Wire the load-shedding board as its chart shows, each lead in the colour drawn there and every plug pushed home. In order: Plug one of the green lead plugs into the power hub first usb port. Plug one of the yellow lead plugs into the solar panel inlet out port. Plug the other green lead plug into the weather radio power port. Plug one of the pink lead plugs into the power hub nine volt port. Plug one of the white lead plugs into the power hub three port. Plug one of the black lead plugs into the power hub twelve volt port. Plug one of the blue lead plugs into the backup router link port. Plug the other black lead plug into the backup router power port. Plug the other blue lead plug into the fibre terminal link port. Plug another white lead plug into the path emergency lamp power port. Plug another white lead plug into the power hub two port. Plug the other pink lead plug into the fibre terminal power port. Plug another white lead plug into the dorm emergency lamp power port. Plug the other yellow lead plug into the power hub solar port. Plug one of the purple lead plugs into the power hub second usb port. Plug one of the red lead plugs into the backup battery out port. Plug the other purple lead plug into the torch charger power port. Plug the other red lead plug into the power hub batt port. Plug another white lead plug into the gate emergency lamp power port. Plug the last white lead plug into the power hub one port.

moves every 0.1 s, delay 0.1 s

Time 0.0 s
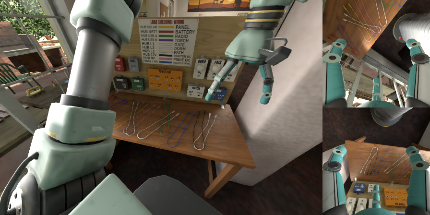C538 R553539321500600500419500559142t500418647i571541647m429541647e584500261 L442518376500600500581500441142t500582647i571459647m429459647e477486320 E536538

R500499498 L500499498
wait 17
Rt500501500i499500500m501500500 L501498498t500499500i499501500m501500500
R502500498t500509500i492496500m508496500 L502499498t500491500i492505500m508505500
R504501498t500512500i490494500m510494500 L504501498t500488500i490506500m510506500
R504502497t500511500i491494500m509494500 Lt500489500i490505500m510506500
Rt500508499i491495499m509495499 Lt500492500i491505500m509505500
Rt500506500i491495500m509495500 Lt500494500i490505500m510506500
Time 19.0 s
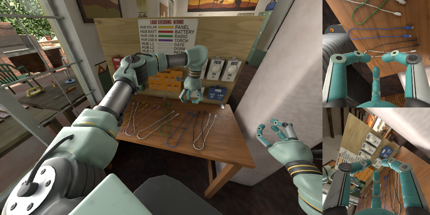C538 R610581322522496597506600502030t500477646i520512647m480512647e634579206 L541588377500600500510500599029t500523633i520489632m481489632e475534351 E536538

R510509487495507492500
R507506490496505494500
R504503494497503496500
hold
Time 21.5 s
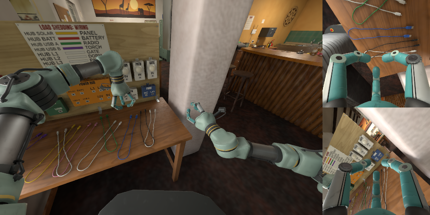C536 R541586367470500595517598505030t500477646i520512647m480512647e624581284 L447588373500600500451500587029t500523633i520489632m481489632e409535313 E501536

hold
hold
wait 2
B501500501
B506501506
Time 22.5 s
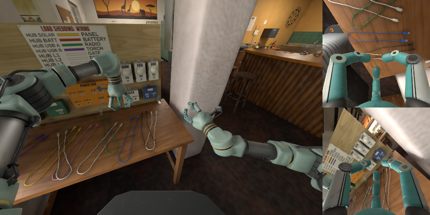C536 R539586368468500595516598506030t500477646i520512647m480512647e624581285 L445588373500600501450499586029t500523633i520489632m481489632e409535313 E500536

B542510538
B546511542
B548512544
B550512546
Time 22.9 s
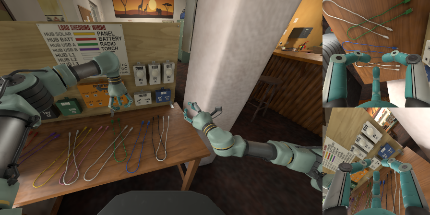C536 R539586368468500595517598506030t500477646i520512647m480512647e625581282 L445589372500600500450500586029t500523633i520489632m481489632e410535311 E500536

B550512545
B548512544
B545511541
B541510538
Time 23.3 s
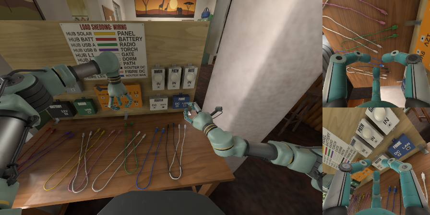C536 R539586367468500595517598505030t500477646i520512647m480512647e625580281 L445589372500600500450500586029t500523633i520489632m481489632e410535310 E500536

B536508533
B529506527
B522505520
B514503512
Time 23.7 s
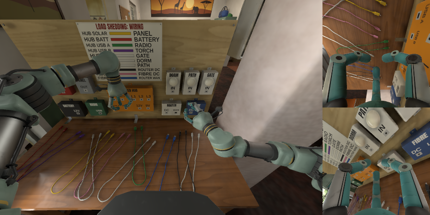C536 R540586366468500595517598505030t500477646i520512647m480512647e624580285 L445589371500600500450500586029t500523633i520489632m481489632e408534310 E500536

hold
hold
hold
R492499496t500499500i501500500m499500500 L508506498501499500500t500503500i503498501m497498501 B500500500
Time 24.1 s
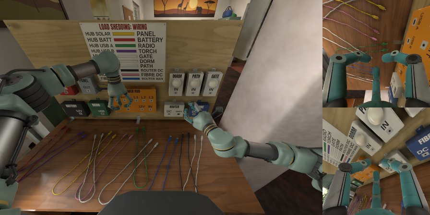C536 R540586367468500595517598506030t500477646i520512647m480512647e624581286 L445588372500600500450500586029t500523633i520489632m481489632e407534312 E500536

R481500496 L515516501501497500500
R467501493 L525527501501495500500
R459500488 L533534501502494500500i501499500m499499500
R451499483500501500500 L539540499503493499500
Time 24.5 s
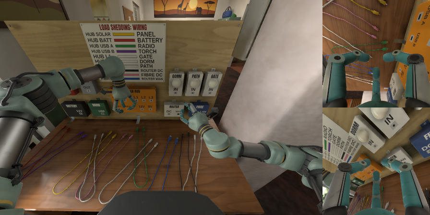C536 R531586365468500595517598505031t500476646i520512647m480512647e618585291 L452596372500600501446499584035t500526633i522487633m478487633e411538314 E500536

R447498481 L541544500503493499500
R448499482 L538548505503494499500
R453499484 L533552511503495500500
R463500488e462515517 L525555518502496500500
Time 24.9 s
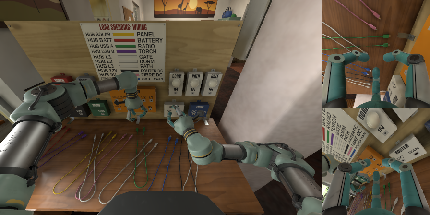C536 R515586360469500595517598505031t500476646i520512647m480512647e605592299 L464610374500600504440497580036t500526633i522487633m478487633e417545317 E500536

R473499491 L517555523502497500500
R484499494 L509551525
L504546525
L500537521
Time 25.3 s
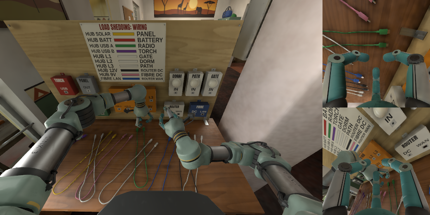C536 R506587357469500595517598505031t500476646i520512647m480512647e594596303 L470629382500600505437496578036t500526633i522487633m478487633e428558321 E500536

L499527515
L499515508
hold
hold
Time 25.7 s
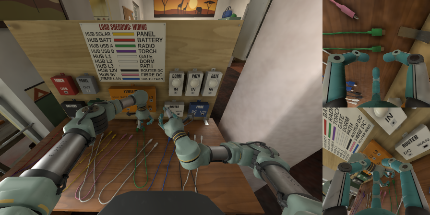C536 R506587357469500595517598505031t500476646i520512647m480512647e593597303 L470638387500600505437496578036t500526633i522487633m478487633e438567322 E500536

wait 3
L499498498
L497498498
hold
hold
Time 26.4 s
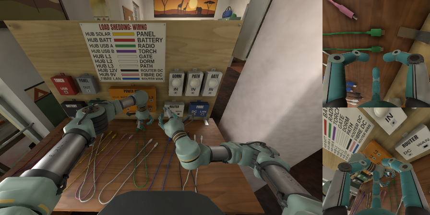C536 R506586357469500595517598505031t500476646i520512647m480512647e593597303 L470638387500600506438495578036t500526633i522487633m478487633e437567322 E500536

hold
hold
L497505499
L494513500499499500500
L491521500
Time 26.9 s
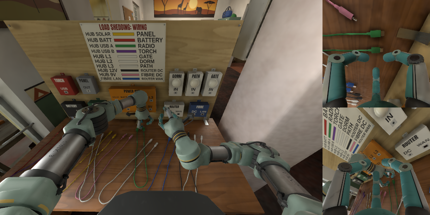C536 R506586357469500595517598505031t500476646i520512647m480512647e593597303 L469640388500600505437496578036t500526633i522487633m478487633e438568322 E500536

L491524500
L493523500
L496519499
L498514499
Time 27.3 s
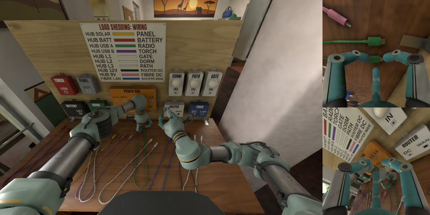C536 R506587357469500595517598505031t500476646i520512647m480512647e593597303 L466649388500600504437496577036t500526633i522487633m478487633e442574321 E500536

L500510498
L500505498
hold
hold
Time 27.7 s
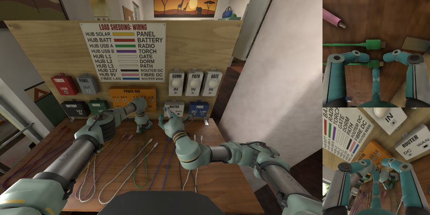C536 R506586357469500595517598505031t500476646i520512647m480512647e593597304 L466651389500600505437496578036t500526633i522487632m478487633e444576321 E500536

Lt500495500i497502501m504502500
Lt500494500m504503500
Li496503501m504503500
Lt500496500i496503501m504503500
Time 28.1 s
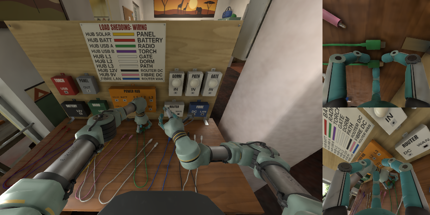C536 R506586357469500595517598505031t500476646i520512647m480512647e593597304 L466651389500600505437496577027t500521633i519489632m481489633e444576321 E500536

Lt500497500m504503500
Lt500497500i496502501m504502500
Lt500501500i500500501m501500500
Lt500499498i497502498m504502497
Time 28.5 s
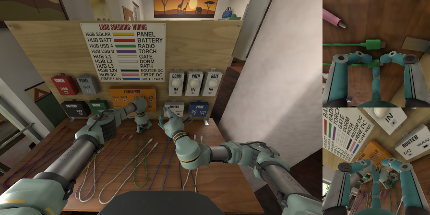C536 R506586357469500595517598505031t500476646i520512647m480512647e593597304 L466651389500600505437496577022t500519633i517491633m483491633e444576321 E500536

Lt500496497i494503496m507504495
Lt500494496i491505494m509505493
Li492503496m509505495
Lt500497498
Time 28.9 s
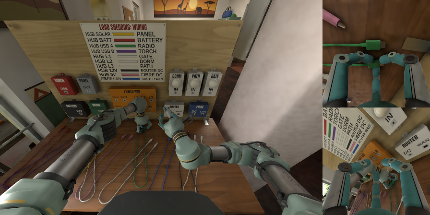C536 R506587357469500595517598505031t500476646i520512647m480512647e593597303 L466652389500600505437496577018t500516631i515494631m484491632e444576321 E500536

Li493501497
hold
hold
Li494500497
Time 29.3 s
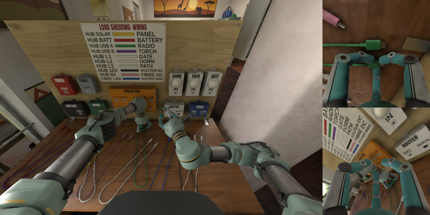C536 R506586357469500595517598505031t500476646i520512647m480512647e593597303 L466652389500600505437496577017t500516630i515495630m484491632e444576321 E500536

hold
Li494499497m509505495
L499493496
L499487495e493491501
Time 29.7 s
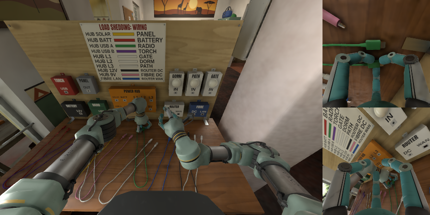C536 R506587357469500595517598505031t500476646i520512647m480512647e593597303 L466652389500600505437496577017t500516630i515495630m484491632e444576321 E500536

L500478491501499499500e480484503
L500471485
L499462477500497499500
R498499497 L499455470500497499500
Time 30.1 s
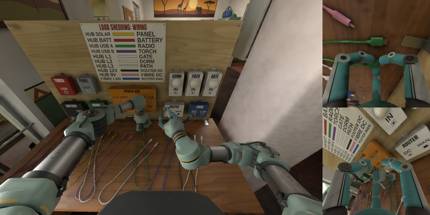C536 R506587357469500595517598505031t500476646i520512647m480512647e593597303 L466643385500600506436496577017t500516630i515495630m484491632e432569321 E500536

R491498493500499500500 L499450466500496499500
R481497488500498500500 L499447465500495499500
R469496481500496500500 L498445465500494498500
R459495476501495500500 L498443466500493498500e473457490
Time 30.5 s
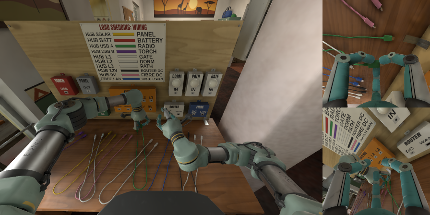C536 R501586354467500594517598506031t500476646i520512647m480512647e589599305 L466626374501600507431496573017t500516630i515495630m484491632e418556318 E500536

R452495472501494500500 L497442468500492498500
R449497471500493501500 L496442469500491497500
R451505475500494500500 L496446472500490497500
R457512481500495500500 L497451475500491497500
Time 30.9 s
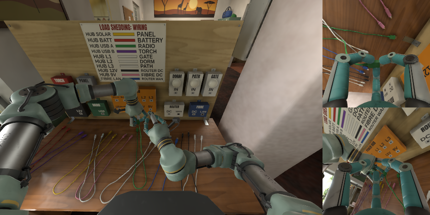C536 R484586345460500592516599507031t500476646i520512647m480512647e573604307 L465607364504600508424498565017t500516630i515495630m484491632e409541314 E500536

R468516490 L498460481499493498500
R479516496e484504500 L499470486499495499500
R489511499 L500482492i493498497m508506495
L501491496500498500500
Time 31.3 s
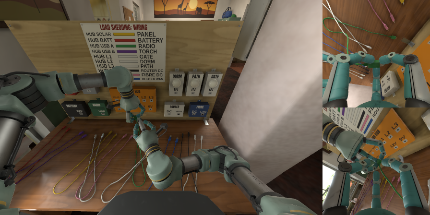C536 R475591343458500591516598508031t500476646i520512647m480512647e566607306 L465597359505600508420499560017t500516630i515495630m484491632e406534311 E500536

L501497498
hold
hold
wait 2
R502498499
